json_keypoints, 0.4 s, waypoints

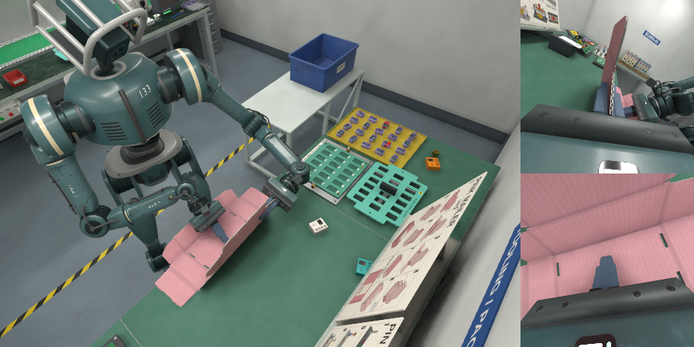R 426 87 818, 66 18 -73, 26 -97 0, 0. L 493 198 942, 28 -96 -4, -92 -28 29, 3. Base. Camera 991 -72 1755, -58 33 -74, 55 84 -6
{"right": {"points": [347.7, 65.5, 906.3, 423.8, 96.4, 818.2, 429.1, 77.1, 818.2]}, "left": {"points": [459.5, 312.9, 946.6, 483.1, 194.7, 945.2, 503.7, 201.0, 938.8]}, "base": [0.0, 0.0, 0.000]}

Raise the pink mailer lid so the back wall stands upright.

{"right": {"points": [348.6, 65.0, 898.4, 423.5, 94.9, 809.0, 428.7, 75.5, 809.1]}, "left": {"points": [399.7, 298.3, 949.0, 422.8, 180.1, 948.0, 441.8, 185.5, 950.6]}, "base": [0.0, 0.1, 0.001]}
